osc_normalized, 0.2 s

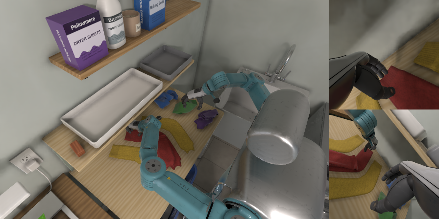R 454 -209 1063, 0 0 -100, 93 36 0, 60, tips 15 9 124, 21 85 126, 4 85 125. L 674 36 904, 13 3 -99, -98 -17 -13, 37, tips 15 -21 124, 21 -73 125, 4 -73 125. Base. Camera 205 432 1787, 37 -55 -75, -81 -58 3

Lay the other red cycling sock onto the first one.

[0.000, 0.000, 0.000, 0.000, 0.000, 0.000, -0.26, 0.000, 0.000, 0.000, 0.000, 0.000, 0.000, 0.000, 0.000, 0.000, 0.085, 0.038, -0.045, -0.016, 0.052, 0.027, 0.22, 0.000, 0.000, 0.000, 0.000, 0.000, 0.000, 0.000, 0.000, 0.000, 0.000, 0.000, 0.000]
